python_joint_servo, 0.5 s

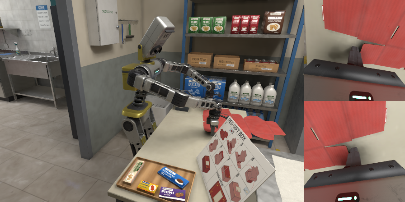R joints 74 10 -98 57 82 -72 41, 526 -56 16, 0 0 -100, 16 -99 0, 0. L joints 69 56 -94 84 80 -68 38, 462 345 16, 0 0 -100, 15 -99 0, 0. Torso joints 446. Base. Camera 543 -1261 700, -32 87 -36, 94 35 0
right.servo_j([1.289, 0.170, -1.713, 1.002, 1.427, -1.262, 0.715])
right.gripper.move(0.000)
left.servo_j([1.212, 0.983, -1.634, 1.458, 1.404, -1.188, 0.666])
left.gripper.move(0.000)
torso.move(0.446)
base.move(0.000, 0.000, 0.000)

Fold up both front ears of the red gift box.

right.servo_j([1.331, 0.136, -1.687, 1.032, 1.434, -1.322, 0.768])
left.servo_j([1.260, 0.971, -1.609, 1.528, 1.402, -1.269, 0.738])
